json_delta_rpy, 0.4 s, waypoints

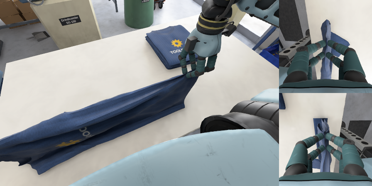R 286 -287 245, -10 0 -99, -99 -1 10, 1, tips 19 -10 129, 19 7 129, -19 9 129, -19 -8 129. L 290 308 245, -11 0 -99, 99 0 -11, 1, tips 19 11 129, 19 -6 128, -19 -8 129, -19 8 129. Base. Camera 114 -27 542, 47 -21 -86, -40 -92 0

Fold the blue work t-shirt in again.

{"right": {"position": {"x": 18.4, "y": -0.1, "z": -10.4}, "rotation": {"roll": -0.1, "pitch": 3.2, "yaw": -0.1}, "grip": 0.00, "thumb": {"thumb_x": -0.6, "thumb_y": 22.8, "thumb_z": -13.8}, "index": {"index_x": 0.0, "index_y": -33.1, "index_z": -25.0}, "middle": {"middle_x": 0.0, "middle_y": -34.9, "middle_z": -25.1}, "ring": {"ring_x": 0.0, "ring_y": 34.8, "ring_z": -26.0}}, "left": {"position": {"x": 17.5, "y": 0.4, "z": -10.6}, "rotation": {"roll": -0.2, "pitch": 3.2, "yaw": 0.0}, "grip": 0.00, "thumb": {"thumb_x": 0.0, "thumb_y": -23.8, "thumb_z": -13.8}, "index": {"index_x": 0.0, "index_y": 30.9, "index_z": -23.0}, "middle": {"middle_x": 0.0, "middle_y": 33.1, "middle_z": -25.0}, "ring": {"ring_x": 0.0, "ring_y": -33.8, "ring_z": -24.9}}}
